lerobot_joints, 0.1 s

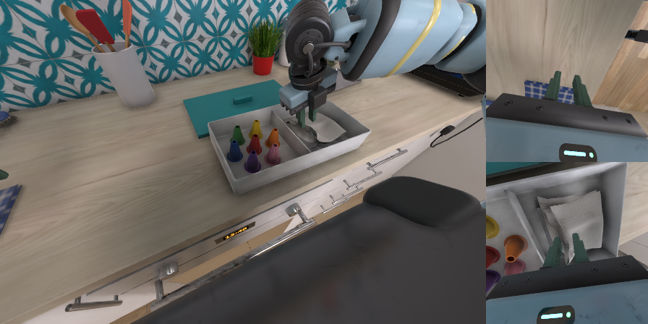R joints 146 55 -105 115 -86 107 -123, 463 -335 965, 0 -36 -93, -1 -93 36, 22. L joints 143 51 -87 108 109 -105 -31, 462 255 1037, 0 1 -100, -100 1 0, 24. Torso joints 343. Base. Head -24 52. Camera 204 -31 1236, 57 -25 -78, -41 -91 0
{"right_j1.pos": 146.0, "right_j2.pos": 54.6, "right_j3.pos": -104.9, "right_j4.pos": 114.6, "right_j5.pos": -86.5, "right_j6.pos": 106.6, "right_j7.pos": -122.8, "right_grip.pos": 20, "left_j1.pos": 142.7, "left_j2.pos": 51.5, "left_j3.pos": -86.6, "left_j4.pos": 108.3, "left_j5.pos": 109.2, "left_j6.pos": -105.0, "left_j7.pos": -30.8, "left_grip.pos": 22, "t1.pos": 342.7, "forward.pos": 0.0, "left.pos": 0.0, "turn_left.pos": 0.0, "pan.pos": -24.1, "tilt.pos": 51.7}

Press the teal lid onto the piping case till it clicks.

{"right_j1.pos": 149.2, "right_j2.pos": 52.6, "right_j3.pos": -101.5, "right_j4.pos": 112.3, "right_j5.pos": -81.5, "right_j6.pos": 110.8, "right_j7.pos": -123.0, "right_grip.pos": 20, "left_j1.pos": 142.7, "left_j2.pos": 51.5, "left_j3.pos": -86.6, "left_j4.pos": 108.4, "left_j5.pos": 109.2, "left_j6.pos": -105.0, "left_j7.pos": -30.7, "left_grip.pos": 22, "t1.pos": 342.7, "forward.pos": 0.0, "left.pos": -0.2, "turn_left.pos": 0.0, "pan.pos": -24.0, "tilt.pos": 51.6}
